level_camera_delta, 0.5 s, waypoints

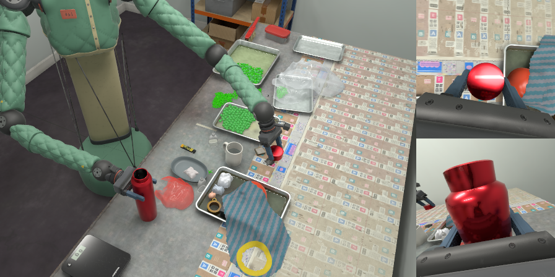R -223 1183 849, 91 3 -42, -42 0 -91, 81. L 314 1219 1082, 34 90 -27, -61 0 -79, 66. Camera 1376, 1 72 69, 100 -1 0

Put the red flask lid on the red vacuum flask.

R500500500500500500490 L325418449501507500490
